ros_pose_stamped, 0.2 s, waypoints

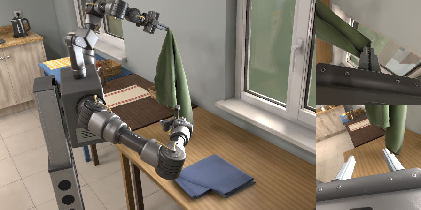R 443 -63 1015, 1 96 -29, 100 -1 1, 70. L 548 238 1411, 87 12 -47, 43 24 87, 3. Base. Camera 41 -1547 1836, 21 88 -43, 96 -26 -8
right_pose: {position: {x: 0.4428, y: -0.0631, z: 1.0147}, orientation: {x: -0.568, y: -0.568, z: -0.428, w: 0.415}}
right_gripper: {position: 0.0700}
left_pose: {position: {x: 0.5478, y: 0.2384, z: 1.4113}, orientation: {x: 0.502, y: 0.695, z: 0.356, w: 0.370}}
left_gripper: {position: 0.0031}
base: {forward: 0.0000, left: 0.0000, turn_left: 0.000}

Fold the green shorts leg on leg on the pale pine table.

right_pose: {position: {x: 0.4316, y: -0.0300, z: 1.0165}, orientation: {x: -0.584, y: -0.510, z: -0.479, w: 0.411}}
left_pose: {position: {x: 0.5480, y: 0.2384, z: 1.4118}, orientation: {x: 0.506, y: 0.693, z: 0.358, w: 0.370}}
left_gripper: {position: 0.0000}
base: {forward: 0.0000, left: 0.0000, turn_left: -0.001}
